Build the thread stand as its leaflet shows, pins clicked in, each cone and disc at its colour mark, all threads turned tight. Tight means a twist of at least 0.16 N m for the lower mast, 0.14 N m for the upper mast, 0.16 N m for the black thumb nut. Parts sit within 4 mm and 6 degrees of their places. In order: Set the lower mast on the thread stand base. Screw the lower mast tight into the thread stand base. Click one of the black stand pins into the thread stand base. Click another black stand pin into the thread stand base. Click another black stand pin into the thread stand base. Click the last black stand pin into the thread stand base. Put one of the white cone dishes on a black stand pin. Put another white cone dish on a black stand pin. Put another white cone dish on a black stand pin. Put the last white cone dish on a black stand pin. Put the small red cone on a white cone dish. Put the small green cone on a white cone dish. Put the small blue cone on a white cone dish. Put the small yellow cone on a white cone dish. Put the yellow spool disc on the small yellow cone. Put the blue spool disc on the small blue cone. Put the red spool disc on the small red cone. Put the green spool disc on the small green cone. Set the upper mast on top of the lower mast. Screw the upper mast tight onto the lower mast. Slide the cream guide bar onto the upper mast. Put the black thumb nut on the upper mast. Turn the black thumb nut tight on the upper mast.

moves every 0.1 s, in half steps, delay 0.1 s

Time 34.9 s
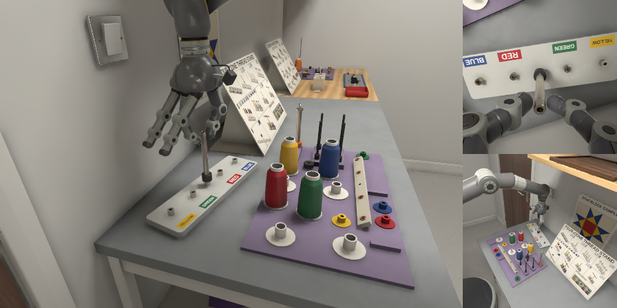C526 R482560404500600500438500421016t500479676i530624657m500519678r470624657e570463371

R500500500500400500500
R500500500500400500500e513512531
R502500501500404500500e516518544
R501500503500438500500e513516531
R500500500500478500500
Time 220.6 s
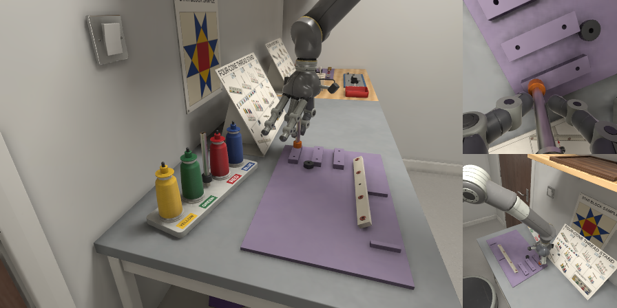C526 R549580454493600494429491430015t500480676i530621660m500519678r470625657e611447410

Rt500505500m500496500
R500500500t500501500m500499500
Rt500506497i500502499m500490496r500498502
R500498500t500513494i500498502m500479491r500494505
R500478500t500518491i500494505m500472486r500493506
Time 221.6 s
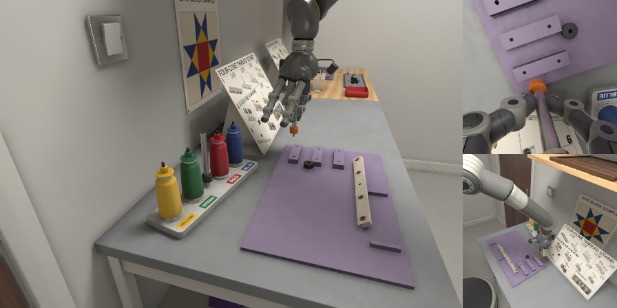C526 R544565450494600493437491423007t500485675i530612667m500515677r470612667e612440406

R423448446498466499500i500496502r500492505
R421454445500464500500i500495503r500492505
R422458443500462500500i500494503r500492504
R420462443500460500500
R422466443500460500500
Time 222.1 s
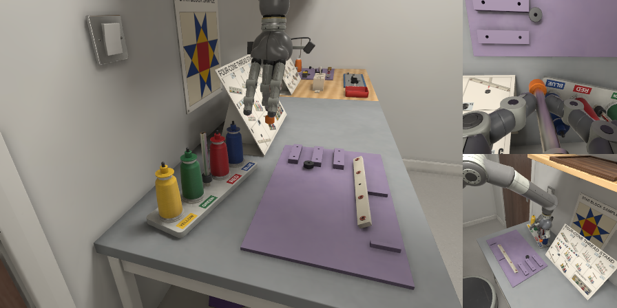C526 R522551435497600492467491406007t500485675i530602673m500515677r470600674e602437398

R421466445500462500500i500496502r500496501
R420466443500462500500
R418468442500462500500
R418470442500464500500
R418470442500466500500
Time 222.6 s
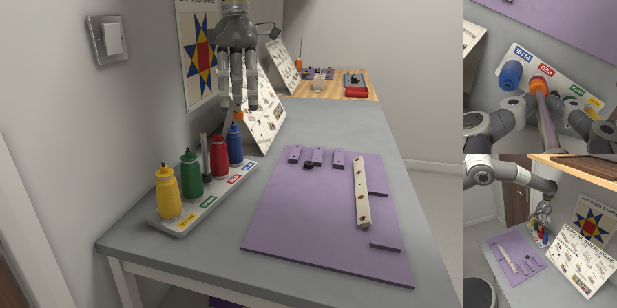C526 R500542419500600491504491400007t500485675i530597676m500515677r470595676e589442390

R418474442500470500500
R422478443500474500500
R441486456500480500500
R460494470500488500500
R479498487
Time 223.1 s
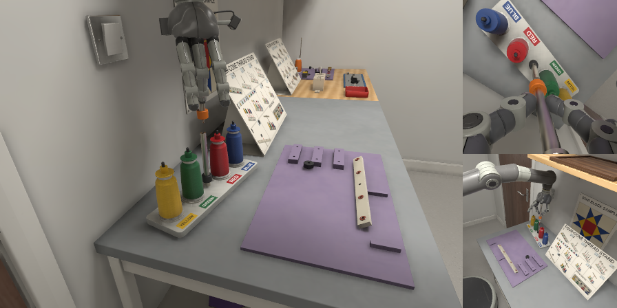C526 R481536405503600491528491405007t500485675i530597676m500515677r470594676e572455378

R493500497501498503500
hold
hold
R505504504498500499500
R508512508496500498500
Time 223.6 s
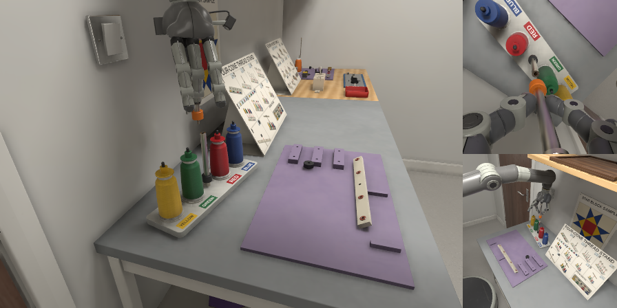C526 R479536404502600491530491405007t500485675i530597676m500515677r470595676e570457377

R508516508494500498500
R507514505
R504514502
R502510501
R502510501
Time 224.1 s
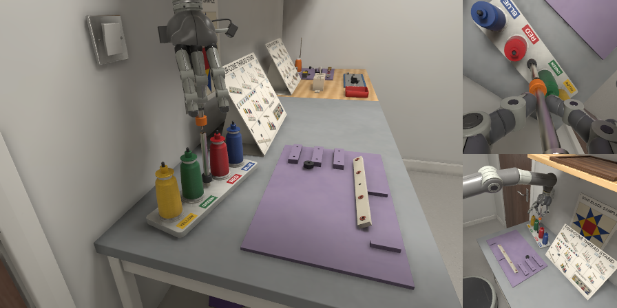C526 R481540405504599489530488405007t500485675i530597676m500515677r470594676e570460378

R502510501
R500508500
R500506500
R500504500
hold
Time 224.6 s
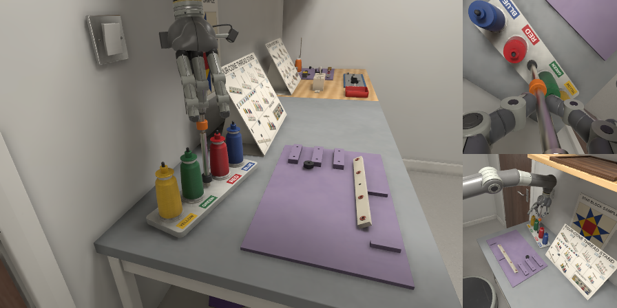C526 R481543405504599489530488405007t500485675i530597676m500515677r470594676e570461378

hold
R500502500
R500508500
R500510500
R500506500
R499502502
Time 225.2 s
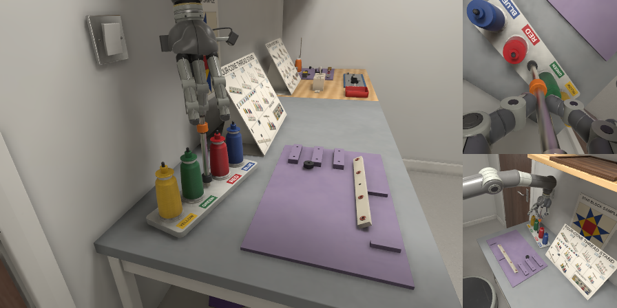C526 R481544405504599489530488405007t500485675i530597676m500516677r470594676e570461379

hold
hold
R500502500500540500500e507478499
R502502501500580500500e509452489
R504502502500592500500e510446482
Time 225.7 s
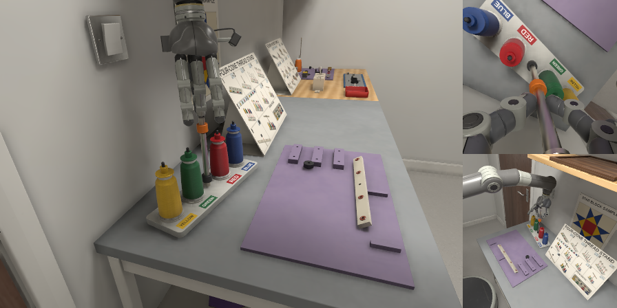C526 R481544405501599488510488401007t500485675i530597676m500516677r470595676e570460379

R504502502500590500500
R504502502500588500500
R504502502500590500500
R502502501500590500500
R503502499500588500500
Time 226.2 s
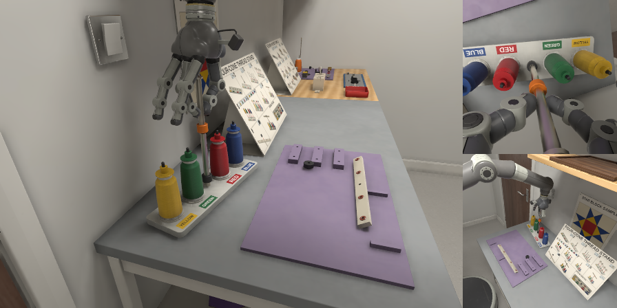C526 R482544405492599491431488429007t500485675i530597676m500516677r470595676e574447375

R503502499500590500500
R503502499500592500500
R503502499502592501500
R501502498502592501500
R501502498500594500500
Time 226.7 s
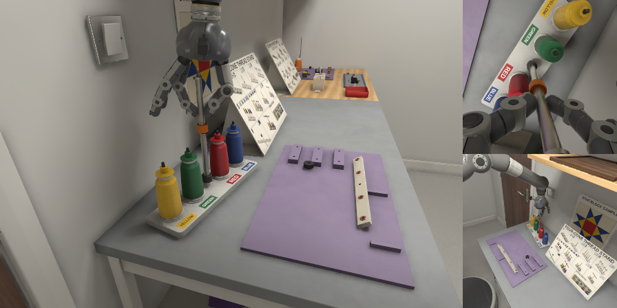C526 R482544405487599501401487508007t500485675i530597676m500516677r470595676e574438366

R501502498500596500500
R501504498501598498500
R499504497501598498500
R498504499500600500500
R498504499500604500500
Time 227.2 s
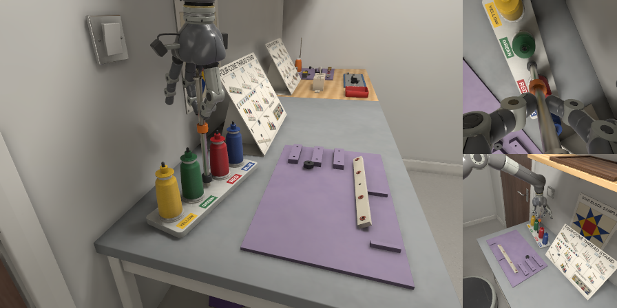C526 R482544404493599510448488584007t500485675i530597676m500516677r470595676e568440354

R498504499501606498500
R498504499501608498500
R497504501500610500500
R497504501500610500500
R497504501500610500500
